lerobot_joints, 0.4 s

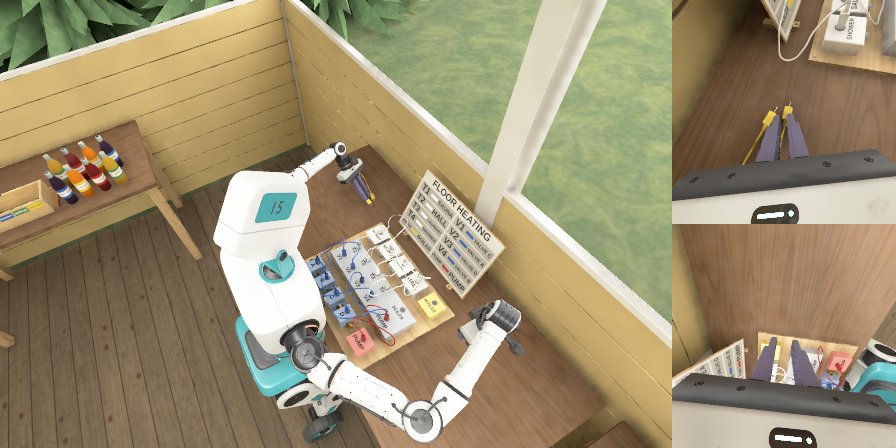R joints 100 62 -83 83 -74 101 114, 485 -356 242, 1 25 -97, -100 0 -1, 27. L joints 58 44 -39 35 91 -84 92, 591 417 24, 23 -54 -81, -92 -39 0, 12. Torso joints 348. Base. Camera 28 -599 1383, 22 56 -80, 88 -46 -8
{"right_j1.pos": 100.5, "right_j2.pos": 61.9, "right_j3.pos": -82.8, "right_j4.pos": 82.6, "right_j5.pos": -73.8, "right_j6.pos": 100.9, "right_j7.pos": 114.4, "right_grip.pos": 21, "left_j1.pos": 58.2, "left_j2.pos": 44.0, "left_j3.pos": -38.7, "left_j4.pos": 35.0, "left_j5.pos": 90.6, "left_j6.pos": -84.4, "left_j7.pos": 92.1, "left_grip.pos": 9, "t1.pos": 347.6, "forward.pos": 0.0, "left.pos": 0.0, "turn_left.pos": 0.0}

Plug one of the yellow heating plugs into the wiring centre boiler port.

{"right_j1.pos": 100.5, "right_j2.pos": 61.7, "right_j3.pos": -82.8, "right_j4.pos": 82.3, "right_j5.pos": -73.8, "right_j6.pos": 101.0, "right_j7.pos": 114.4, "right_grip.pos": 21, "left_j1.pos": 57.7, "left_j2.pos": 43.8, "left_j3.pos": -38.9, "left_j4.pos": 35.2, "left_j5.pos": 90.3, "left_j6.pos": -83.8, "left_j7.pos": 92.3, "left_grip.pos": 26, "t1.pos": 347.0, "forward.pos": 0.1, "left.pos": 0.0, "turn_left.pos": 0.0}
